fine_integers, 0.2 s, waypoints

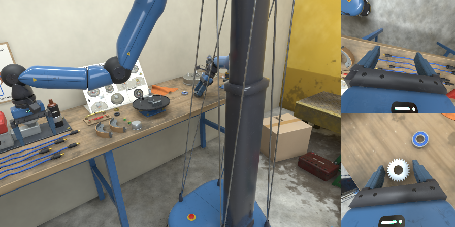R 422 -249 37, 30 49 -82, 86 -52 0, 76. L 242 703 181, 0 0 -100, 0 100 0, 94. Base. Camera -630 731 569, 74 -52 -43, -61 -79 -8
42248,-24917,3731,-23855,-13467,-7546,7610,24236,70319,18109,1,-31410,6,9400,0,0,0

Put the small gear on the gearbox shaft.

42268,-24947,3219,-23861,-13511,-7586,7611,24227,70316,18113,1,-31413,4,9400,4,2,4
